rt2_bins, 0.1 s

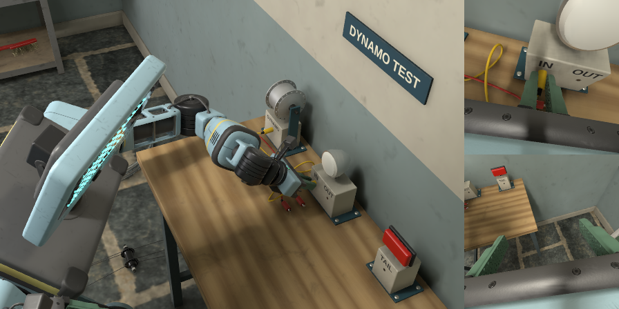R 351 -328 368, 79 24 -56, 37 -92 12, 110. L 650 329 63, 68 41 -61, 51 -86 0, 13. Base. Camera 551 -675 1067, -7 73 -67, 99 10 0

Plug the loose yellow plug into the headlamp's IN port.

0 128 128 128 128 128 128 0 129 129 128 128 128 128 255 128 128 128
